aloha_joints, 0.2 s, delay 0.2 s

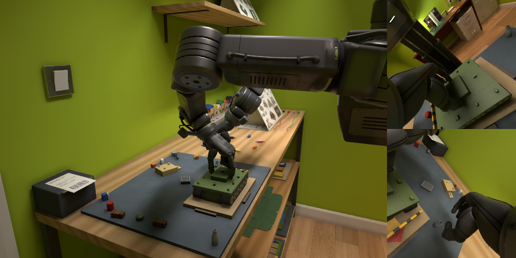R joints 101 30 -126 119 39 -55 97, 478 -60 82, 0 0 -100, 97 26 0, 12, tips 14 22 90, 14 57 92, 5 36 63, -8 34 56, -18 33 50. L joints 98 20 -124 90 133 -78 -127, 402 86 75, 0 0 -100, 100 1 0, 28, tips 13 -11 104, 14 -65 105, 5 -38 53, -9 -36 47, -18 -35 43. Torso joints 765. Base. Camera 142 760 411, 44 -85 -27, -89 -46 -2
[1.712, 0.347, -2.169, 1.575, 2.320, -1.361, -2.220, 0.35, 0.013, -0.011, 0.104, 0.014, -0.065, 0.105, 0.005, -0.038, 0.053, -0.009, -0.036, 0.047, -0.018, -0.035, 0.043, 1.770, 0.523, -2.201, 2.075, 0.688, -0.963, 1.700, 0.15, 0.014, 0.022, 0.090, 0.014, 0.057, 0.092, 0.005, 0.036, 0.063, -0.008, 0.034, 0.056, -0.018, 0.033, 0.050, 0.765, 0.000, 0.000, 0.000]

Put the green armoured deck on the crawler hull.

[1.709, 0.348, -2.169, 1.576, 2.318, -1.359, -2.220, 0.38, 0.013, -0.009, 0.104, 0.013, -0.067, 0.105, 0.006, -0.038, 0.053, -0.009, -0.035, 0.047, -0.018, -0.035, 0.043, 1.694, 0.540, -2.201, 2.097, 0.498, -1.014, 1.789, 0.15, 0.015, 0.022, 0.090, 0.015, 0.057, 0.092, 0.005, 0.037, 0.062, -0.008, 0.034, 0.056, -0.018, 0.033, 0.050, 0.765, 0.000, 0.000, 0.000]
